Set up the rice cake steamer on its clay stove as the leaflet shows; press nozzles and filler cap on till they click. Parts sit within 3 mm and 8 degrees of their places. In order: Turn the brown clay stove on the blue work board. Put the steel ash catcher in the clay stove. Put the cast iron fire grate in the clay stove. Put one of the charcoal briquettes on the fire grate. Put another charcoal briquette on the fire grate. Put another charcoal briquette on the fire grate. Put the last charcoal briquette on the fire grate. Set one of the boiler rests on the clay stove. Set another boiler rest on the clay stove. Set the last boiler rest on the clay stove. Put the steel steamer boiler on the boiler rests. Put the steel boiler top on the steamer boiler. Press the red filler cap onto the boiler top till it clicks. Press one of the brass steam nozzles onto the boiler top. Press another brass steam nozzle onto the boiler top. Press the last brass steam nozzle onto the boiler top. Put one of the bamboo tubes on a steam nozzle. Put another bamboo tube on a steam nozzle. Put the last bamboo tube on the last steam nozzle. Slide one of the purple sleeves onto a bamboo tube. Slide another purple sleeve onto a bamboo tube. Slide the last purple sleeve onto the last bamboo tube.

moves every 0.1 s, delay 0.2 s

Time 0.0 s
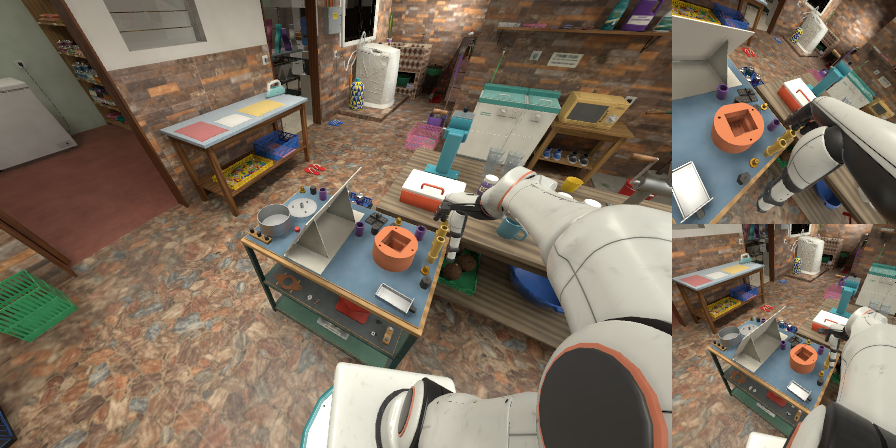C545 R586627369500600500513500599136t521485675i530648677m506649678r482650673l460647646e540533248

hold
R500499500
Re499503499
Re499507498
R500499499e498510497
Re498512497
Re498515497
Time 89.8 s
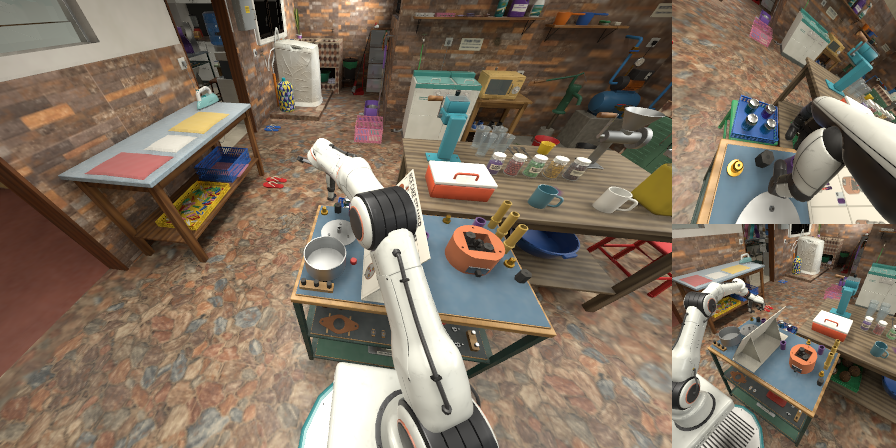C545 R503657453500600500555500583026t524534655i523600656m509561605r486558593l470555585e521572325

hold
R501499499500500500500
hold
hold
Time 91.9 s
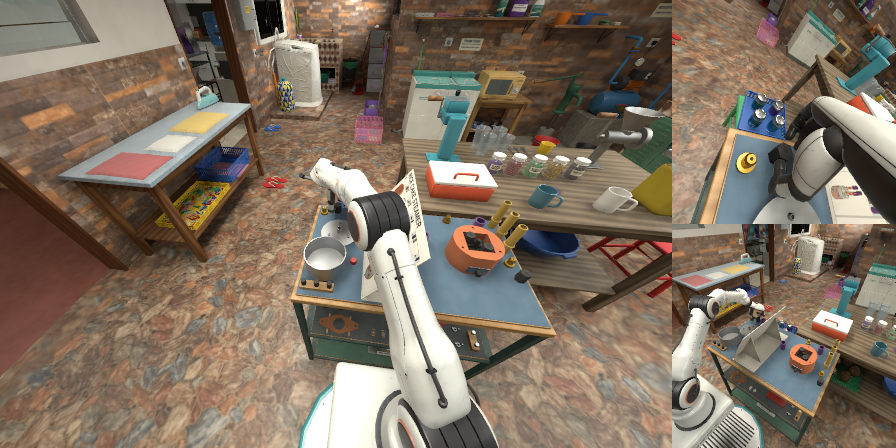C545 R504670454500600500549500587026t524534655i523600656m509561605r486558593l470555585e522574327

hold
Rt501508500i501495500
hold
Ri500495500
Rt500501500i500495500
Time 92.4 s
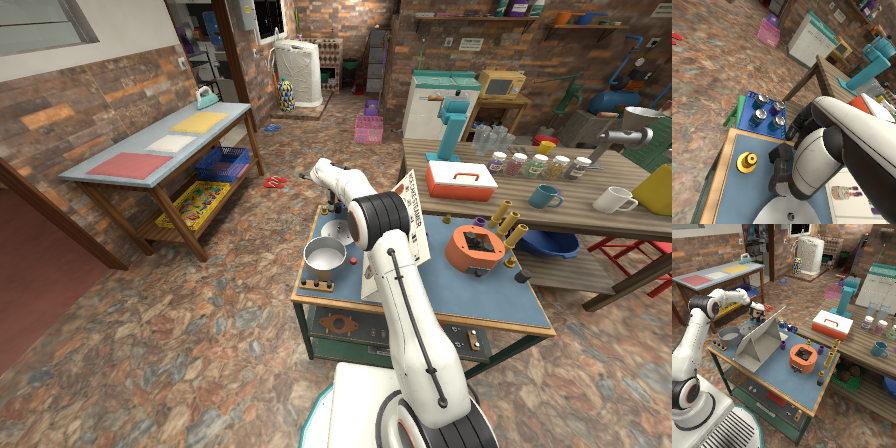C545 R504671453500600500549500587016t525541655i524595656m509561605r486558593l470555585e522574327

Ri501495500
Rt500501500i501495500
Rt500503500i501495500
Rt500499500i499500500
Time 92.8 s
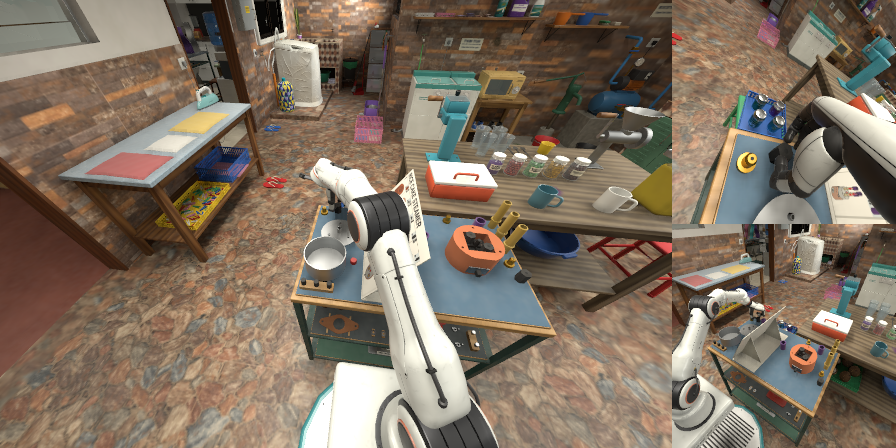C545 R504670453500600500549500587013t524541655i525589657m509561605r486558593l470555585e522574327

Rt500505497i500495497m500500498r500500499l501500498
Rt501511495i502489495m500500495r500500496l501500496
Rt501512495i502488494r500500496
Rt501512496m500500495r500500496l501501496
Rt501514495i502486494m500500495r500500496l501501496
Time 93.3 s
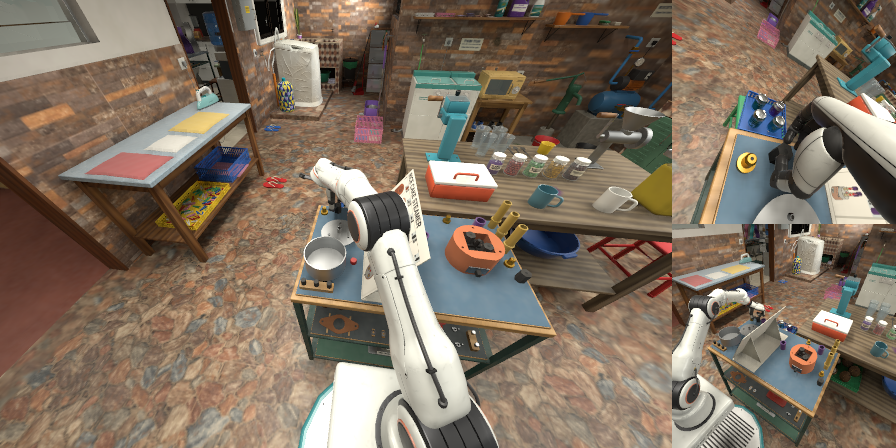C545 R504670453500600500549500587012t525542654i525589656m509561602r486557591l470556582e522574327

Ri503485494r500501496
Rt501515494i503485493m500500496r500501496l500501497
Rt501516494i503484492m500500496r500501496l500501497
hold
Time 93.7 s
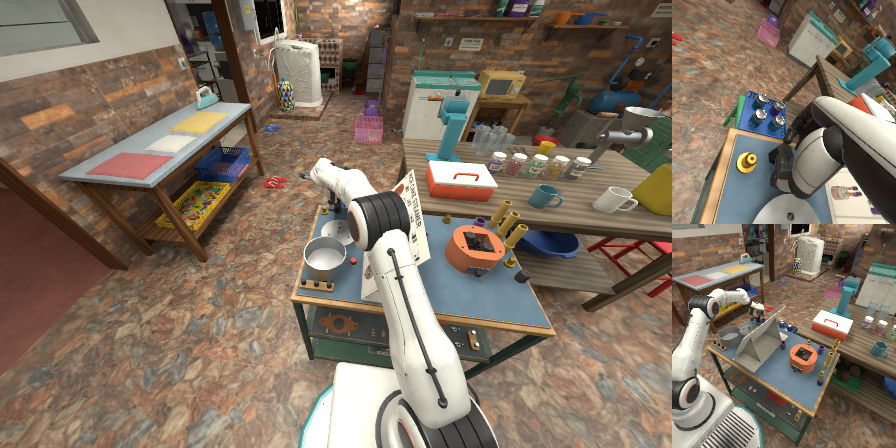C545 R504670454500600500549500587011t525542654i525589657m509561596r486558586l470557577e522574327

R503494498501502500500m500501497r499501497l500501497
R507484496501504500500
R513471494502507500500m500501497r499502498l500501498
R520460491502511499500
